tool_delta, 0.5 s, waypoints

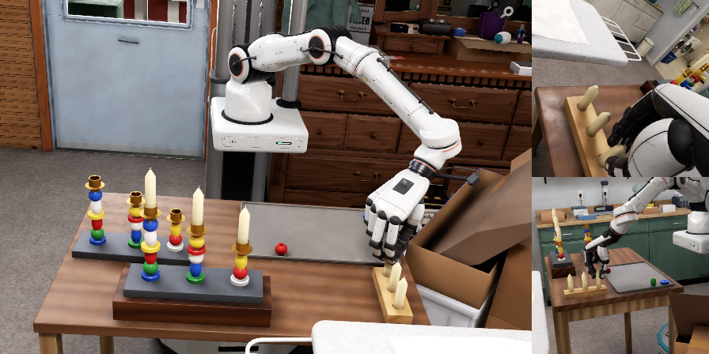R 362 787 1214, -2 100 -3, -75 -3 -66, 13, tips 21 48 177, 34 81 178, 9 83 178, -14 57 93, -30 56 84. Camera 874, 4 45 89, 100 -8 0

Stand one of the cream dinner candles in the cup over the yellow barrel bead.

R496506465500500500487t500509498i499497499m500495498r500501492l501502493
